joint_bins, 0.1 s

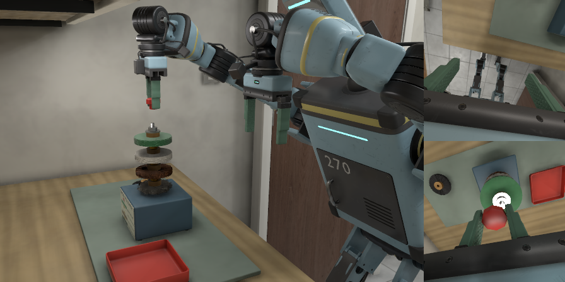R joints 146 28 -97 59 -70 111 -145, 581 -253 354, 0 0 -100, 5 100 0, 36. L joints 145 19 -84 92 119 -103 78, 432 49 325, 0 0 -100, 0 -100 0, 110. Torso joints 417. Base. Camera 876 700 507, -43 -87 -25, -90 44 1

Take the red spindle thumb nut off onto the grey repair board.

131 139 128 139 128 130 143 59 128 128 128 128 128 128 128 255 128 128 128 128
